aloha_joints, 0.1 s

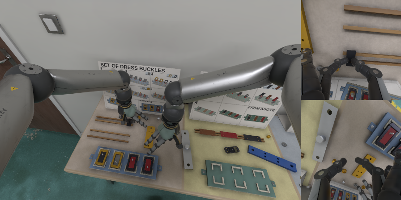R joints 93 25 -116 112 -65 -7 62, 433 -97 81, 0 1 -100, -39 92 1, 20, tips 0 -20 145, 23 102 129, 0 18 147, -23 96 135. L joints 87 12 -118 71 -61 5 49, 586 92 28, 1 0 -100, 20 98 0, 6, tips 0 10 145, 23 -96 135, 0 -14 147, -23 -96 135. Torso joints 792. Base. Head -3 49. Camera 134 -4 716, 66 -3 -75, -5 -100 0
[1.510, 0.217, -2.065, 1.242, -1.061, 0.089, 0.863, 0.05, 0.000, 0.010, 0.145, 0.023, -0.096, 0.135, 0.000, -0.014, 0.147, -0.023, -0.096, 0.135, 1.626, 0.429, -2.029, 1.955, -1.135, -0.119, 1.087, 0.16, 0.000, -0.020, 0.145, 0.023, 0.102, 0.129, 0.000, 0.018, 0.147, -0.023, 0.096, 0.135, 0.792, 0.000, 0.000, 0.000, -0.052, 0.848]

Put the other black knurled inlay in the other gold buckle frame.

[1.520, 0.222, -2.060, 1.253, -1.070, 0.090, 0.866, 0.00, 0.000, 0.003, 0.142, 0.023, -0.089, 0.140, 0.000, -0.002, 0.142, -0.023, -0.089, 0.140, 1.627, 0.433, -2.029, 1.959, -1.135, -0.119, 1.086, 0.16, 0.000, -0.020, 0.145, 0.023, 0.103, 0.130, 0.000, 0.018, 0.147, -0.023, 0.100, 0.131, 0.792, 0.000, 0.000, 0.000, -0.051, 0.848]
